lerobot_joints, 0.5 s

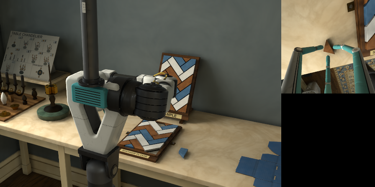R joints 77 -11 -92 75 -103 87 41, 379 256 29, 0 0 -100, -70 -71 0, 41, tips 0 -27 200, 24 14 199, -24 13 200. Torso joints 391. Base. Camera -945 -665 916, 82 42 -38, 46 -89 0
{"j1.pos": 77.2, "j2.pos": -10.6, "j3.pos": -92.5, "j4.pos": 75.0, "j5.pos": -103.4, "j6.pos": 86.6, "j7.pos": 41.0, "grip.pos": 24, "thumb_x.pos": 0.0, "thumb_y.pos": -26.6, "thumb_z.pos": 199.5, "index_x.pos": 23.7, "index_y.pos": 13.6, "index_z.pos": 199.3, "middle_x.pos": -23.6, "middle_y.pos": 13.2, "middle_z.pos": 199.7, "t1.pos": 391.2, "forward.pos": 0.0, "left.pos": 0.0, "turn_left.pos": 0.0}

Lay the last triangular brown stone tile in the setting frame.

{"j1.pos": 76.2, "j2.pos": -10.7, "j3.pos": -93.3, "j4.pos": 73.8, "j5.pos": -104.0, "j6.pos": 85.5, "j7.pos": 40.2, "grip.pos": 11, "thumb_x.pos": 0.0, "thumb_y.pos": -14.3, "thumb_z.pos": 199.5, "index_x.pos": 13.7, "index_y.pos": 7.8, "index_z.pos": 199.2, "middle_x.pos": -12.5, "middle_y.pos": 6.9, "middle_z.pos": 199.7, "t1.pos": 391.2, "forward.pos": 0.0, "left.pos": -0.1, "turn_left.pos": 0.0}
